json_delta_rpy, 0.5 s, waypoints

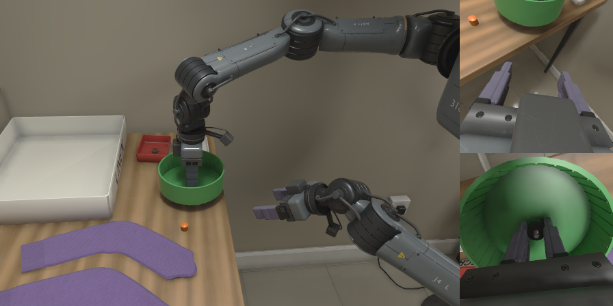R 643 -230 42, 0 0 -100, 9 100 0, 25. L 471 -94 57, 55 -62 -57, -75 -67 0, 75. Base. Camera 716 547 649, -18 -81 -56, -98 18 5

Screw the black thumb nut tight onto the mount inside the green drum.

{"right": {"position": {"x": 0.5, "y": -0.1, "z": 0.3}, "rotation": {"roll": 0.0, "pitch": -0.1, "yaw": 2.0}, "grip": 0.42}, "left": {"position": {"x": 0.2, "y": -0.3, "z": 0.2}}, "base": {"forward": -0.1, "left": -0.1, "turn_left": 0.0}}
